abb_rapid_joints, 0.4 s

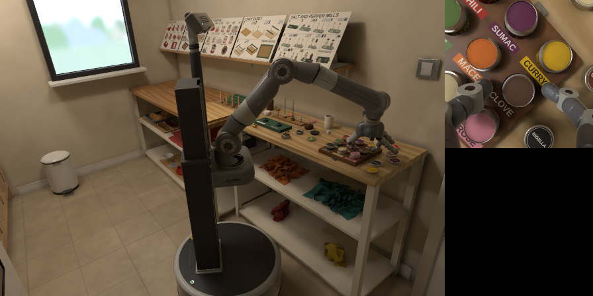R joints 8 32 -7 84 8 77 -35, 685 -36 45, 12 37 -92, 97 -25 3, 64, tips 0 -46 176, 30 122 159, 0 40 178, -30 123 159. Torso joints 566. Base. Camera 3 -1243 675, 2 91 -42, 100 -5 -8
MoveAbsJ [8.4,32.1,-6.8,84.5,7.8,76.9,-34.6], vmax, fine, tool0;
g_MoveTo 63.5;
Set_thumb [0.0,-46.5,175.6];
Set_index [30.3,122.0,159.2];
Set_middle [0.0,40.3,178.1];
Set_ring [-30.3,122.8,158.8];
Set_torso [566.0];
Set_base [0.0,0.0,0.0];

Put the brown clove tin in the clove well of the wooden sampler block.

MoveAbsJ [8.4,30.7,-7.0,84.2,6.8,78.5,-34.5], vmax, fine, tool0;
g_MoveTo 64.4;
Set_thumb [0.0,-45.5,176.1];
Set_index [30.3,123.5,157.8];
Set_middle [0.0,40.4,177.6];
Set_ring [-30.3,124.3,157.2];
